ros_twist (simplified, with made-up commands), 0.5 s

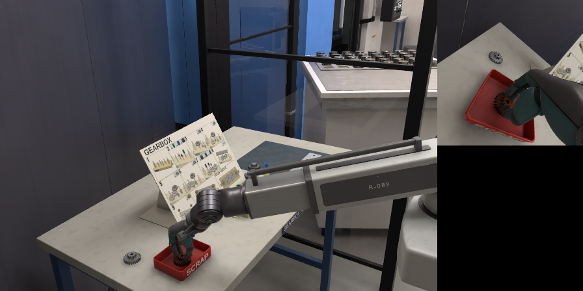R 679 282 28, 0 0 -100, 99 -17 0, 20, tips 16 30 122, 24 65 123, 6 64 123, -8 29 64, -17 31 56. Base. Camera 22 999 778, 53 -75 -39, -82 -57 -3

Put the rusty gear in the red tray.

twist: {linear: {x: 0.000, y: 0.000, z: 0.000}, angular: {x: 0.00, y: 0.00, z: 0.00}}
gripper: {position: 0.027}
thumb: {thumb_x: 0.000, thumb_y: -0.020, thumb_z: 0.004}
index: {index_x: 0.001, index_y: 0.013, index_z: 0.002}
middle: {middle_x: 0.000, middle_y: 0.015, middle_z: 0.002}
ring: {ring_x: 0.001, ring_y: -0.001, ring_z: 0.001}
little: {little_x: 0.000, little_y: 0.000, little_z: 0.000}
cmd_vel: {linear: {x: 0.000, y: 0.000}, angular: {z: 0.000}}
